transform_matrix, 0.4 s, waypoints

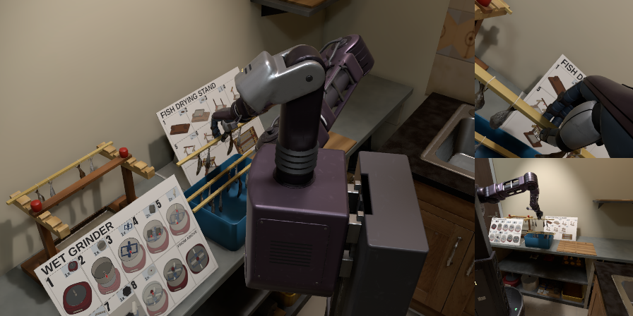R 262 -527 282, 11 -8 -99, 82 -56 14, 5, tips 12 30 105, 20 48 106, 5 48 105, -8 36 47, -18 35 43. Base. Camera 58 624 1079, 11 -79 -60, -99 -14 1
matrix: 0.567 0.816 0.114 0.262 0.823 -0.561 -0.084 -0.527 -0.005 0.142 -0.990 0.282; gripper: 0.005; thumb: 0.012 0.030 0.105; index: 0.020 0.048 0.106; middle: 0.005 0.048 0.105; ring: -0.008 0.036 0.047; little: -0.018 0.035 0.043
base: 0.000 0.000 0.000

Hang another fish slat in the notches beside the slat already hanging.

matrix: 0.576 0.807 0.134 0.347 0.818 -0.567 -0.101 -0.536 -0.005 0.168 -0.986 0.341; gripper: 0.000; thumb: 0.014 0.044 0.100; index: 0.019 0.041 0.103; middle: 0.005 0.043 0.103
